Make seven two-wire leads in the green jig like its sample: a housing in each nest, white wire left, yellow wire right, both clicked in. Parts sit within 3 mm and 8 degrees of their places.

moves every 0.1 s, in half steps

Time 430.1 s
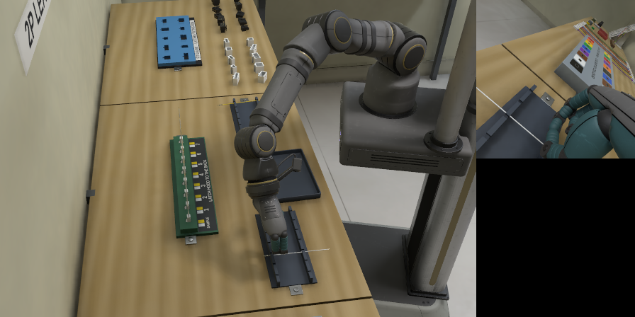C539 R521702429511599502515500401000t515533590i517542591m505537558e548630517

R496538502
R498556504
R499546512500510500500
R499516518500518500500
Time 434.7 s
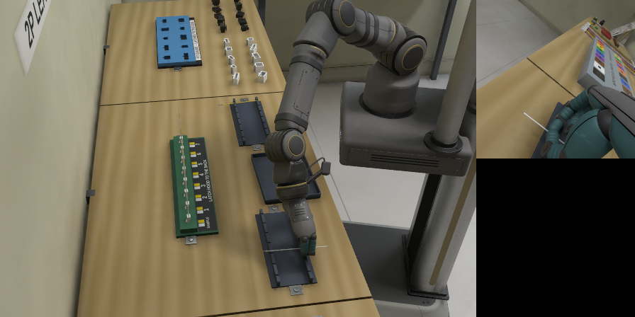C539 R536706432514599502511500401000t515533590i516542592m505537558e550623520

R480438530501512486500m500500497
R461438559500526474500
R443448588501538460500
R429460609498548452500m500500498
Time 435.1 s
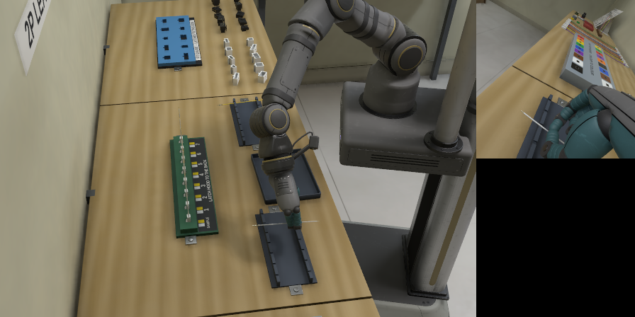C539 R531697440527596499498500400000t515533590i516542592m505537556e549617529

R422468618494552445500
R422472624490554445500
R422474626486554445500m500501498
R422474628482554446500
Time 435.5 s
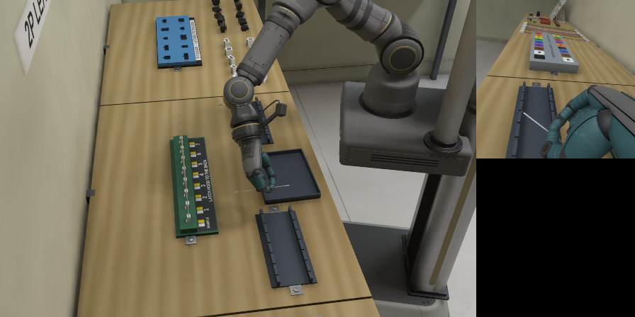C539 R518691462555581479463501407000t515533590i516542592m506537553e546616546

R422474628478554448500
R424474628474554450500
R426474628470554453500
R428476627465556455500e513520593
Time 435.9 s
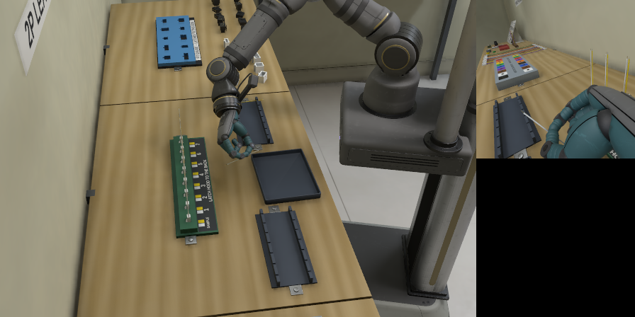C539 R505686483564557448436502423000t515533590i516542592m506538553e545619564

R430476627461556459500
R430476627459556463500
R432476627457554466500
R430478625452556470500
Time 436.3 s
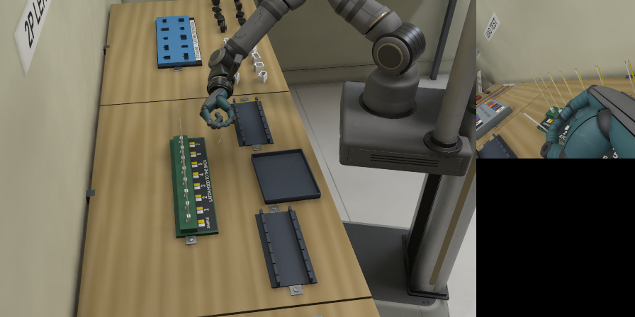C539 R493680504551527418415503448000t515533590i516542592m506538553e549623579

R426480619450556474500
R415482606450554478500
R405486587453550482500
R404494552463540487500
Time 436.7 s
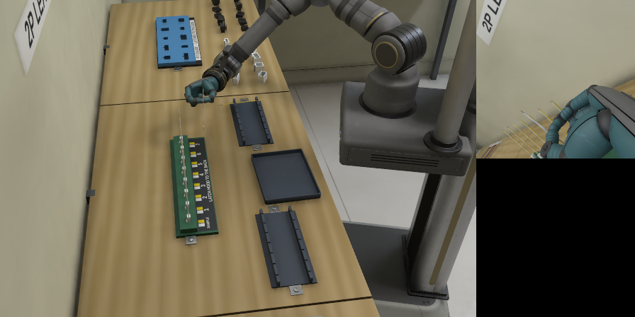C539 R479677520527499404404503473000t515533590i516542592m506538553e552633590

R410500519475528492500
R432504495486516497500
R455504484
R479502488498502500500
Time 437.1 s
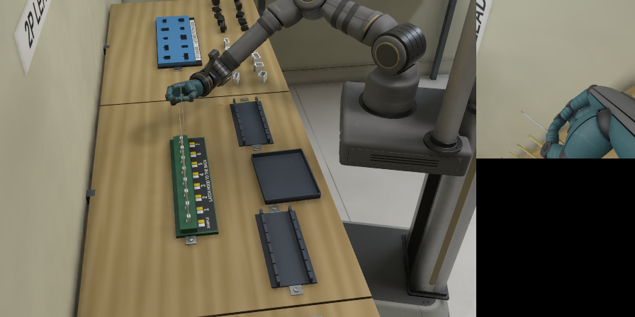C539 R466677522514487402401504485000t515533590i516542592m506538553e548641589

hold
R498500498
R500500498
hold
hold
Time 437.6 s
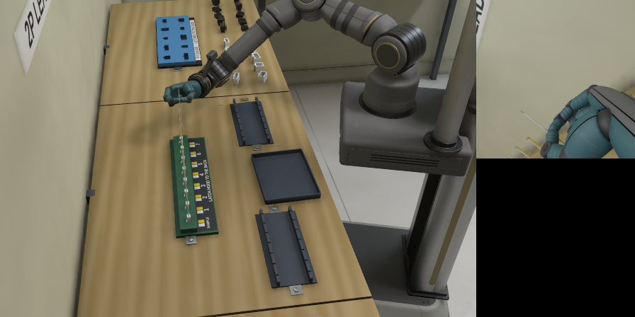C539 R465677521514487402401504485000t515533590i516542592m506538553e547642589

hold
R496506496496500500500
R495512492492500499500
R495516492t502505497i501496497
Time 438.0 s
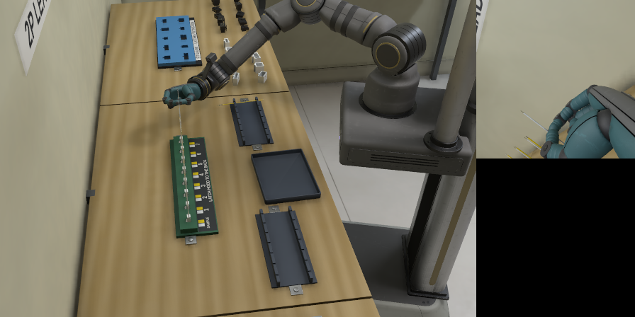C539 R465678520514485402401504485000t515533590i516542592m506538553e546643588

R496512494
R498508498
R500506500
R500508500
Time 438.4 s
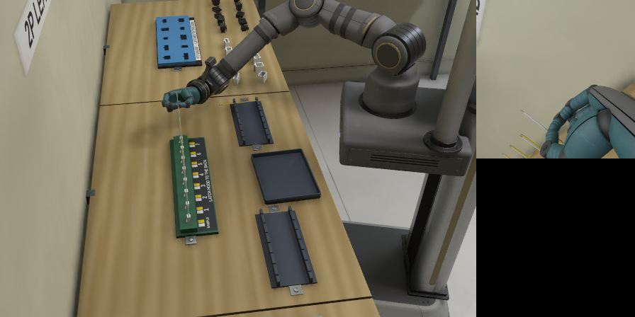C539 R464680519514483402401503485000t515533590i516542591m506538553e545646588

R502510500
hold
hold
hold
hold
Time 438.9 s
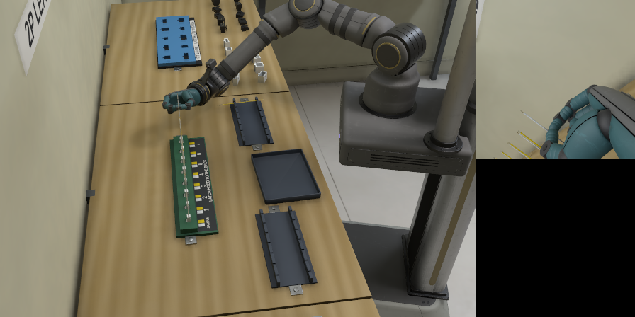C539 R464681519514483402401503485000t515533590i516542591m506538553e545646588

hold
R500502500t501509495i501492495m500500501
R500504500t502514492i502488492
R500506500t503515490i503486490
R500506502
R500506502t503515490m500500499
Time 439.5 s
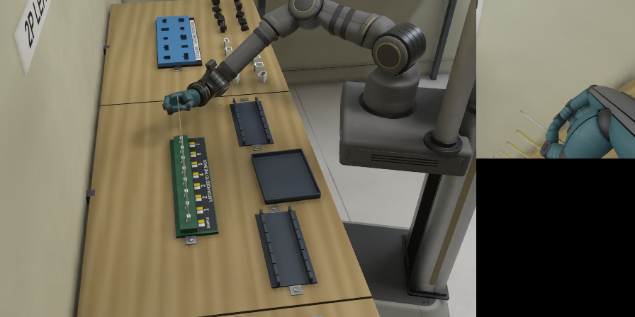C539 R464682519514483402401503485000t515534591i516542592m506538553e545647588

R500506502
R500510500
R500514500
R500516500
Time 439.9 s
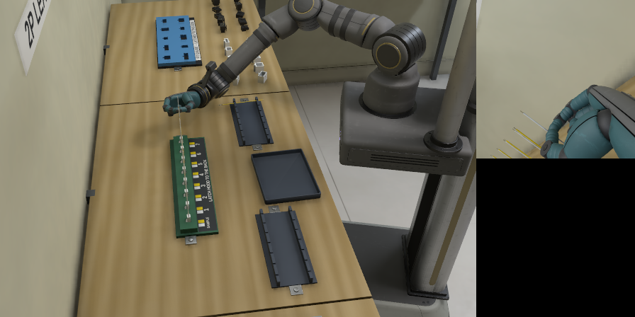C539 R464683519514483402401503485000t515534591i516542592m506538553e545648587

R500518502
hold
hold
R500508500
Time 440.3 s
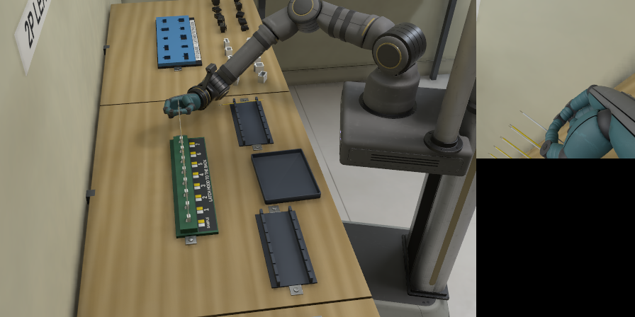C539 R464684519514483403401503485000t515533591i516542592m506538552e544649587

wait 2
R498504502t501508495i501493495
R498500502t499500500i500499500
Rt500499500i500501500
R500498502t499498500i499502500
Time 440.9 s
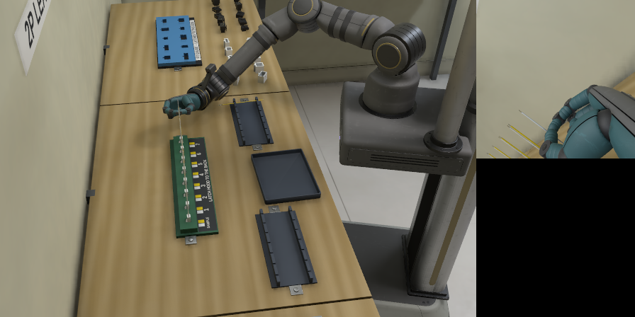C539 R464685519514483402401504485000t516533591i516542592m506538552e544649587

R503496512t500497500i500503500
R506494527502498502500t500494500i499507500m500499503
R513496543512488503500t499494500i498509500m500500505
R522498554522476506500t499496500m500500506
